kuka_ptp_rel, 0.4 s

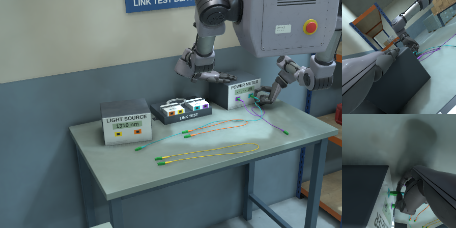R joints 15 4 75 49 -85 110, 517 -125 48, 30 94 -15, -22 -8 -97, 0, tips 13 36 109, 21 53 111, 5 45 62, -12 43 55, -28 40 51. L joints 39 -4 45 59 -82 -94, 572 33 76, 3 -41 -91, -3 91 -41, 29, tips 56 -104 74, 30 -142 97, 5 -153 102, -20 -144 99, -44 -122 85. Torso joints 606. Base. Camera -1243 591 789, 90 -16 -40, -18 -98 -3

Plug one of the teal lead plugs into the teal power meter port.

R: PTP_REL {A1 0.41, A2 -0.06, A3 -0.75, A4 -0.04, A5 0.22, A6 -0.27}
L: GRIP(14.0)
L: SET_ring({ring_x 0.0, ring_y 1.1, ring_z -2.0})
